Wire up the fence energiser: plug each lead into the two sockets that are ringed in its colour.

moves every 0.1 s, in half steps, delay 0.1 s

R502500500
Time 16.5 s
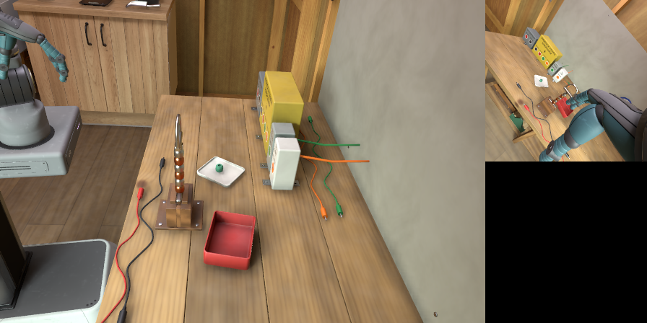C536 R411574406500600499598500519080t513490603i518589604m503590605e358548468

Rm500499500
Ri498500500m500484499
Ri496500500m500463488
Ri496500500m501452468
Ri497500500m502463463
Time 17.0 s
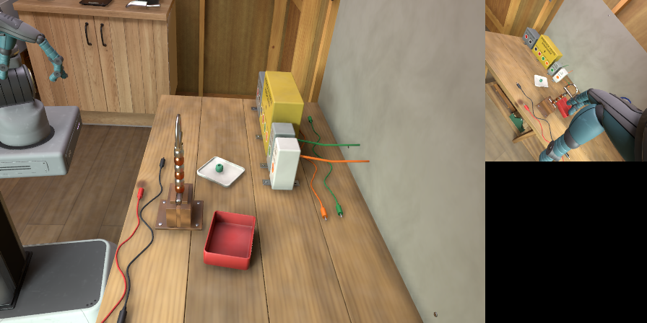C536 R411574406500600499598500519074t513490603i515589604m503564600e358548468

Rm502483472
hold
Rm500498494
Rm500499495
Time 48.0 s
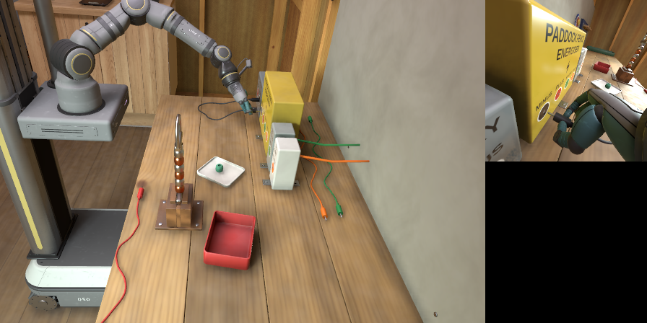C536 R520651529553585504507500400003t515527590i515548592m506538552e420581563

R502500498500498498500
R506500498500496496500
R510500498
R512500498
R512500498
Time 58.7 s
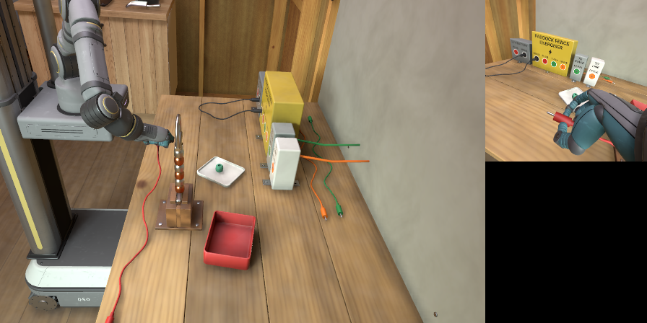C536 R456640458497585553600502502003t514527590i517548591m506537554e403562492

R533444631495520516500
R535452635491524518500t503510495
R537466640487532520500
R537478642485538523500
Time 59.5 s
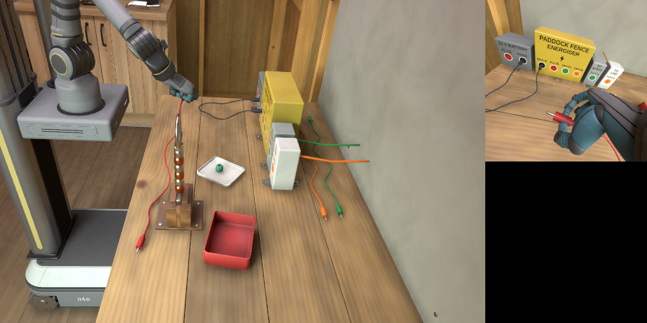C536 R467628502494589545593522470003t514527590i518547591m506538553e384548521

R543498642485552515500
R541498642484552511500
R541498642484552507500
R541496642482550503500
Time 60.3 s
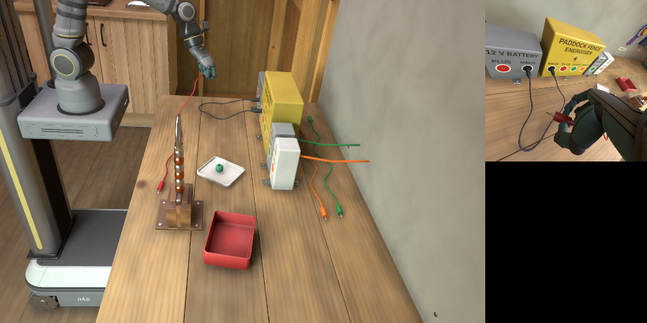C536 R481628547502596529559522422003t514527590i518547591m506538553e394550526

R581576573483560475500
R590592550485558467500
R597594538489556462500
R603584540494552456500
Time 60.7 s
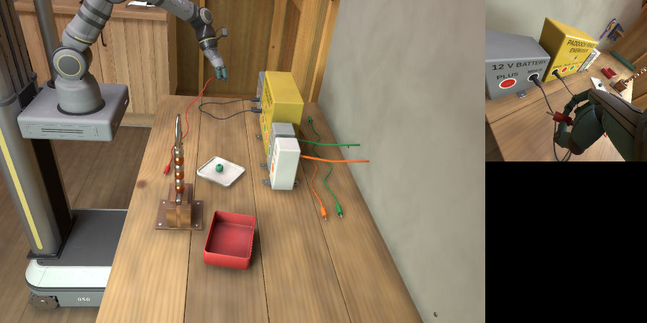C536 R494638560519597516533509406003t515527590i518547591m506538553e415560535

R597568538496544458500
R583550531497532468500
R559532518499518480500
hold
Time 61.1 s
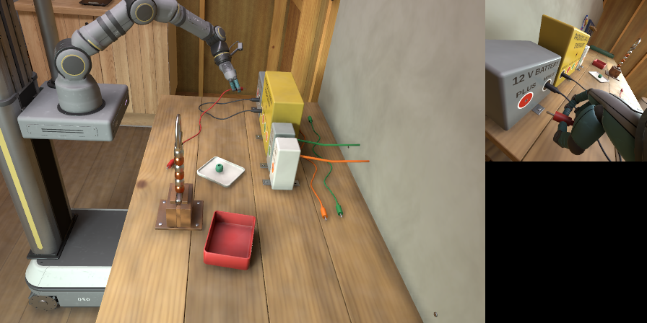C536 R510650566542591504509501400003t515527590i518547591m506538553e428577547

hold
Rt503507497i499493496
Rt502504499i498495498
hold
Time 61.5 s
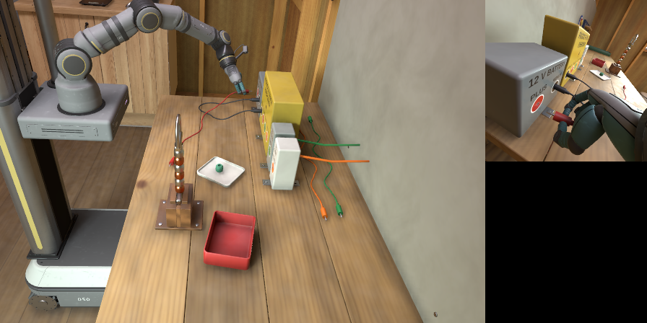C536 R514652567546589502505500400003t515527590i518548591m506538553e430583550

Ri500496498
hold
hold
hold
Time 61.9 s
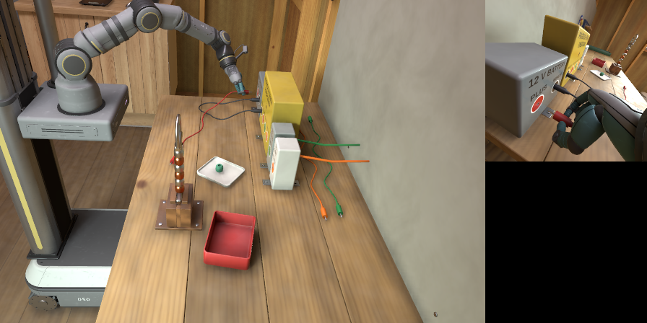C536 R514652567546589503506500400004t516526590i516548592m506538553e430582550

hold
R500500496500502500500
hold
hold
hold
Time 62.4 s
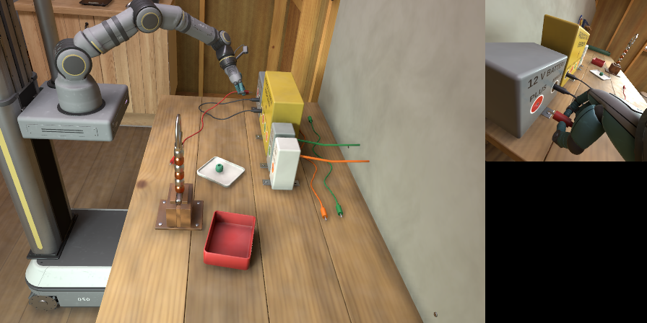C536 R514652567546589502505500400004t516526590i516548592m506538553e430583550

R506498496500500504500
R514496497500498506500
R520494497500498510500
R524494497500500510500
R522496499500500508500
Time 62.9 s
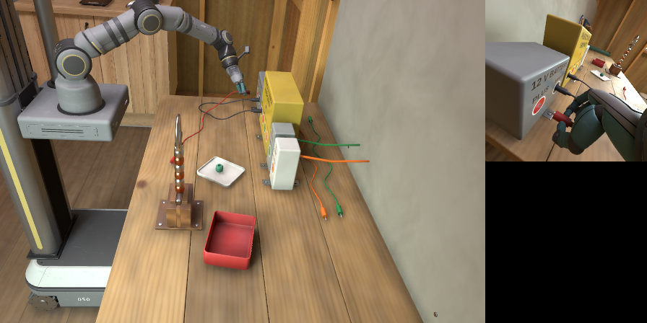C536 R516652567543590502505500400004t516526590i516548592m506538553e431584550

R520498499
R516498499
R514498499
R510498498
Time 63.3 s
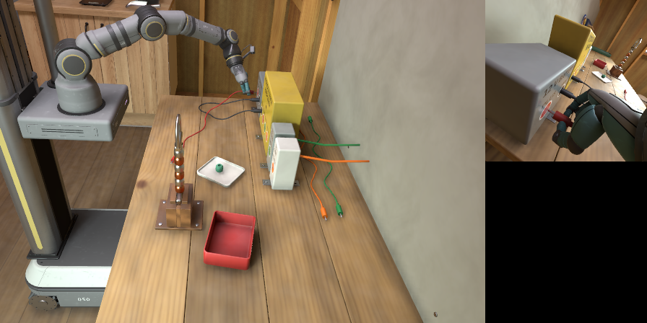C536 R519652567540592502505500400004t516526590i516548592m506538553e433589550

hold
R506500498t501506498i501494497
Rt501507497i501493496
Rt501508497i501492496
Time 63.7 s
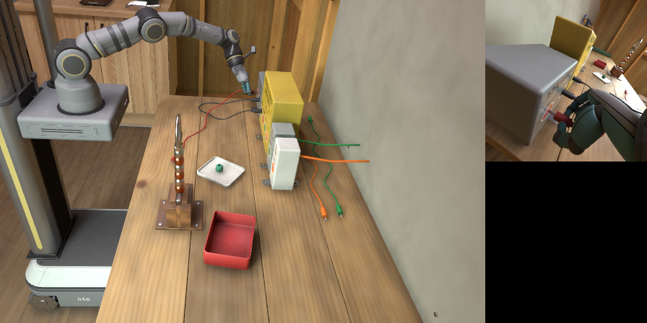C536 R520651567540592502505500400004t515526590i516548591m506538553e433590551

Rt501507497i501493496
R504498498t502512495i502489494m500500501
R508500498t503517491i504485490
R514500501t503519490i504483488
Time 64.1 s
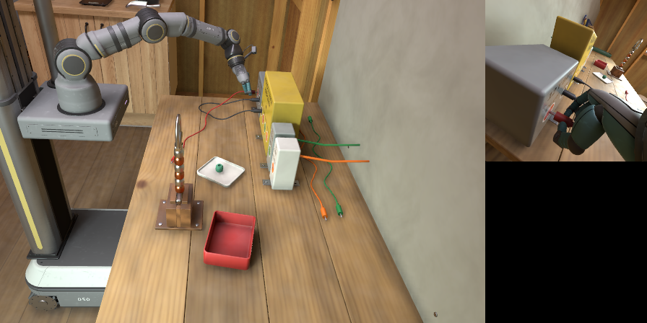C536 R520652567540592502505500400003t515527590i516548591m506538553e434591551

R518500501
R520500501t504519490i504482488m500500499
R522500501
R522500503
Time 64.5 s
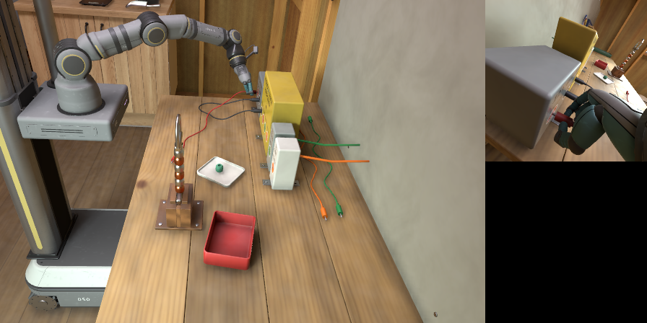C536 R522652567540592502505500400002t514528590i516547591m506538553e434594551

R524500503
R524500503t504519490
hold
hold
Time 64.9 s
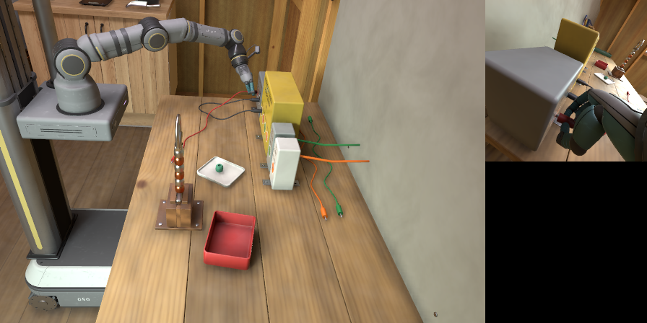C536 R524651567540592502505500400001t510529589i515548591m506538552e435599553

hold
hold
R510502498t509519490i505480486
R508504498t509520489i505479485
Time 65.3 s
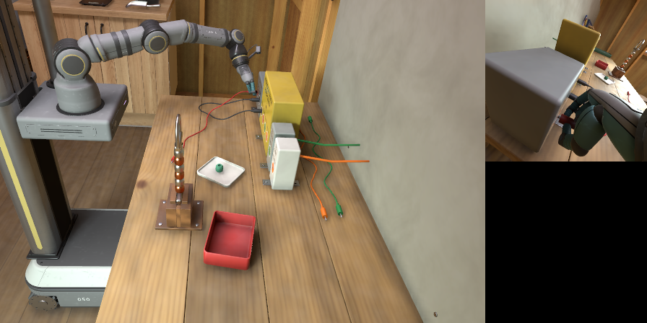C536 R524651567540592502505500400001t508529588i515548592m506538552e435601553

Ri505479484
R512506498
R514506499
R516504499
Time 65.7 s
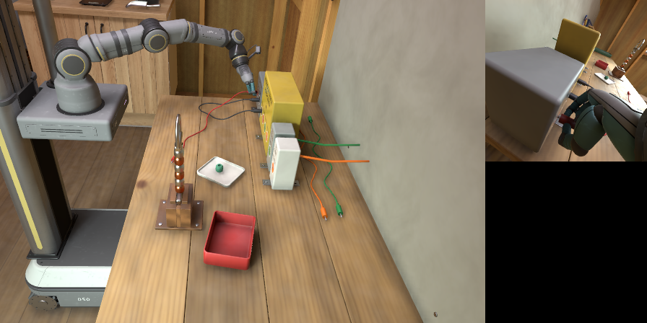C536 R524652567540591502505500400001t508529588i515548591m506538552e435599553

R516504499
hold
hold
hold
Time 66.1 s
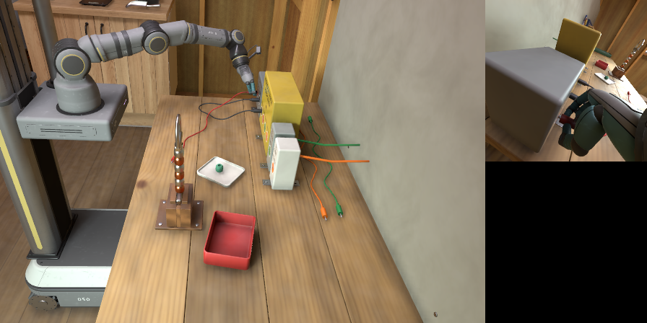C536 R524652567540592502504500400001t508529588i515548591m506538552e435601553

R512504498t509521488
R508504498i505478484
R510502496
R514502497
R518502499
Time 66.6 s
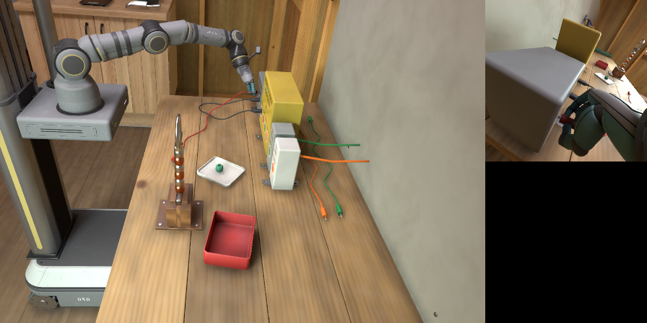C536 R524652567540591502505500400001t508529588i515548591m506538552e435600553

R520502499
hold
hold
hold
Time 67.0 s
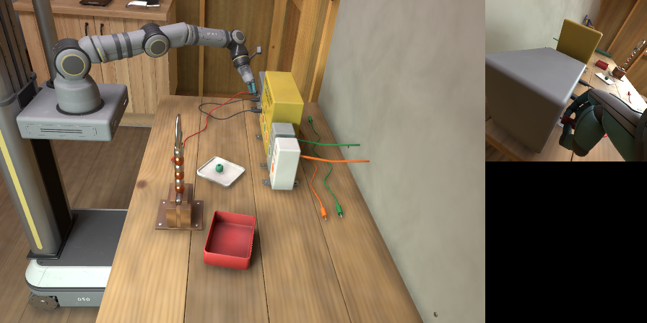C536 R525652567540592502504500400001t507529588i515548591m506538552e436604554

hold
hold
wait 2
Re500510508
hold
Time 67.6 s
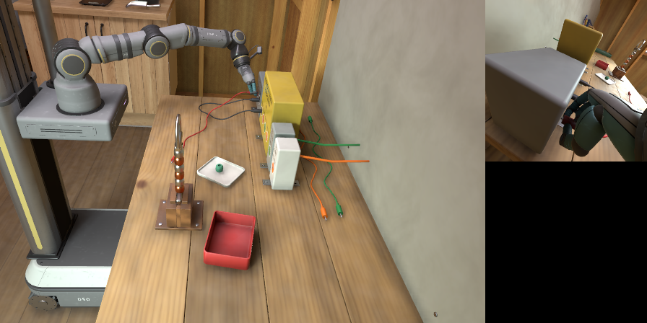C536 R525652567540592502504500400001t507529588i515548591m506538552e436605554

Re493508516
hold
hold
Re496510512
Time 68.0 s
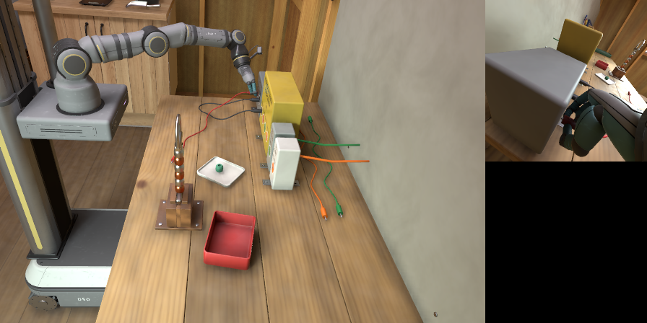C536 R525652567540592501504500400001t507529588i515548591m506538552e435605556

hold
hold
R510502496e491504516
R508502496
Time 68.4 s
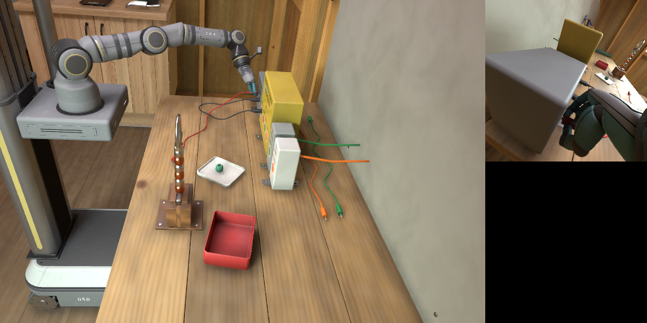C536 R525652567540592502504500400001t507529588i515548591m506538552e434606558

R510500496
R516500497
R518502497
R520502497
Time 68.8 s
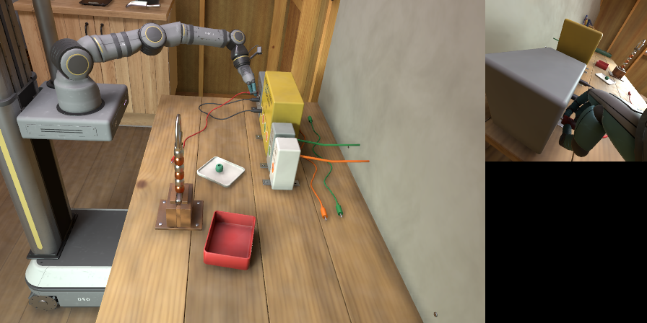C536 R525652567540592502504500400001t507529588i515547591m506538552e432606560

hold
hold
R514502495
hold
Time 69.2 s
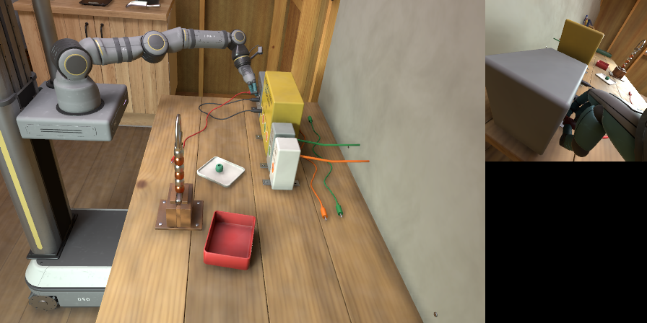C536 R526652567540591502504500400001t507529588i515548591m506538552e435611557

hold
hold
Re498492502
R512502496e496490504
Re498494502
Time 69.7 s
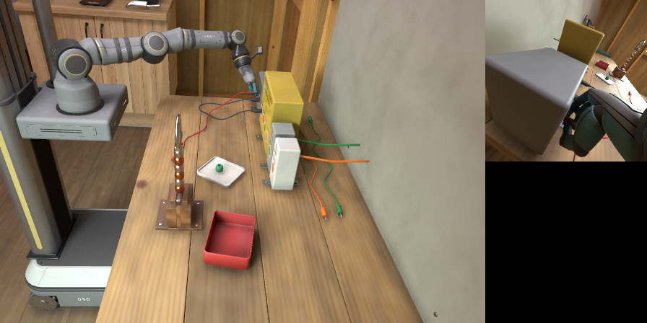C536 R526652567540592502504500400001t507529588i515548591m506538552e435611556

hold
hold
Re515532473
R508502494
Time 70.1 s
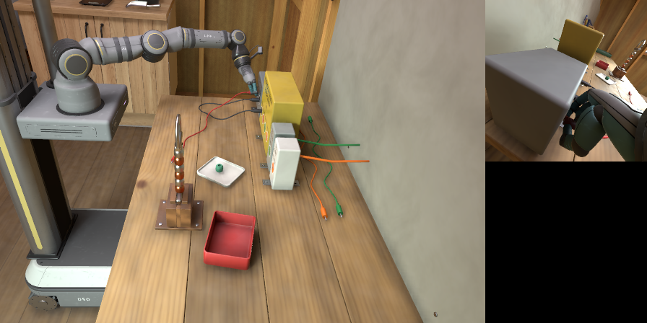C536 R526652567540592502504500400001t507529588i515548591m506538552e434610557

R512502494
Re489470518
hold
R512502494
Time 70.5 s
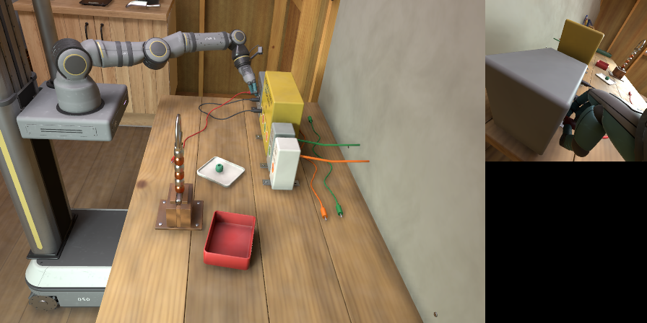C536 R526652567540592502504500400001t507529588i515547591m506538552e437615553

hold
hold
hold
hold
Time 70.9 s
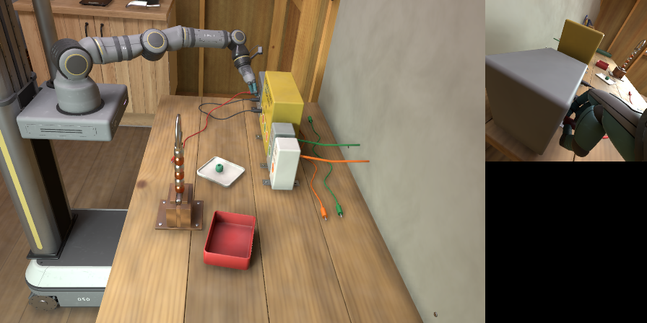C536 R526652567540592502504500400001t507529588i515547591m506538552e434609558

R510502494
R508502494
R512502494
R514502495e519538471
Re525550463
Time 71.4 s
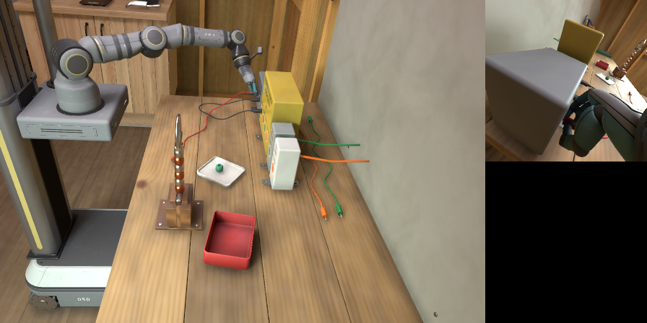C536 R526652567540591502504500400001t507529588i515547591m506538552e433607559

hold
hold
hold
hold
